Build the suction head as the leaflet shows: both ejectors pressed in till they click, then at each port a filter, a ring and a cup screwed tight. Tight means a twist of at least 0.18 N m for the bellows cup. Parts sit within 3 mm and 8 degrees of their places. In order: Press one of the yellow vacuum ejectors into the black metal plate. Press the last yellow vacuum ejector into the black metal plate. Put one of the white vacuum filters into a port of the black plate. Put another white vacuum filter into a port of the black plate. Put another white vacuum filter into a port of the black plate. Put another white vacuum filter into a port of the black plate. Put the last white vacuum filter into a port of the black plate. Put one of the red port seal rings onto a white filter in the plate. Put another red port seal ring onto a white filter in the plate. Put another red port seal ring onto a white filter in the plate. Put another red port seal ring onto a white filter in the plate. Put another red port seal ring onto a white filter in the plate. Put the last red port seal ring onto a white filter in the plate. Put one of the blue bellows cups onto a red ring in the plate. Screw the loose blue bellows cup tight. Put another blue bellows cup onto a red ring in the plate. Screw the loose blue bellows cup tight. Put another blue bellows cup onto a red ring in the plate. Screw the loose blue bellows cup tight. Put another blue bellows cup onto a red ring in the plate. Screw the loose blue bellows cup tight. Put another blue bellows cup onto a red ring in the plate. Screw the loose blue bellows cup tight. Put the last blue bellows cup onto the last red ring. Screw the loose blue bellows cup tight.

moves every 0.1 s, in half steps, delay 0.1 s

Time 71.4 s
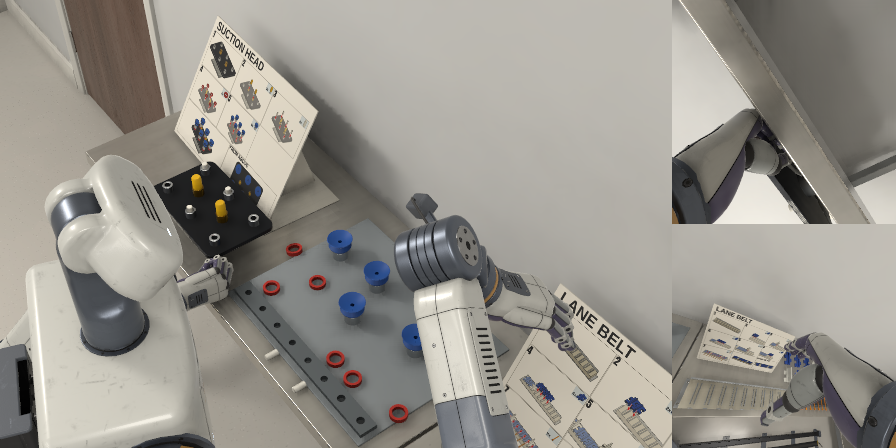C545 R543733433500600500596500529096t515488623i521606624m504606625r487607622l472604602e528728355 L425859584506510599400500506000t515460625i517448626m506456574r490459566l478461559e361809478

Lt500494498i501507498m500500498r500500498l500500498
Lm500500497r500500497
L500498496i501506498m500500497l501500497
L499496484m500500497r500500497l501499498
L498496470m500500497
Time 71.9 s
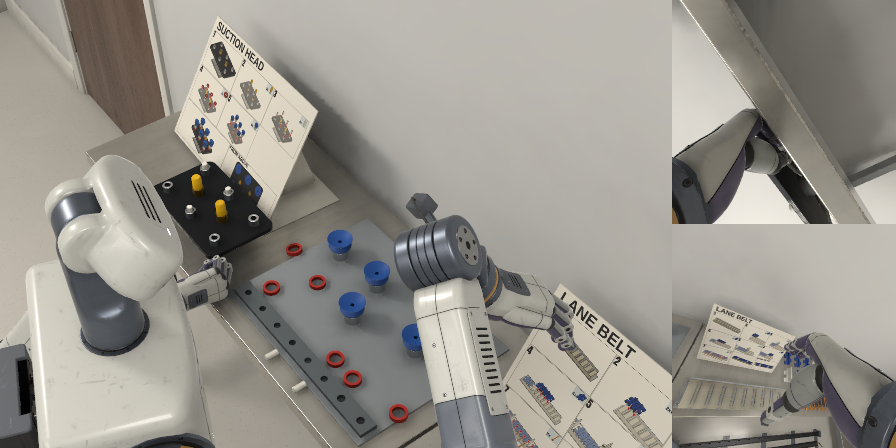C545 R543733433500600500596500529096t515488623i521606624m504606625r487607622l472604602e528728355 L425859582506510599400500506000t515461625i517450625m506456571r491459563l479461556e360809477

L498496462t500496499i500501500m500500499
L496494460t500496499i500499500m500500502r499500501l500500501
L498482468m500500503r499500502l500501502
L499466478t501494498i501502499m500500502
L500438492500498500500t500497499i501500500r500500501
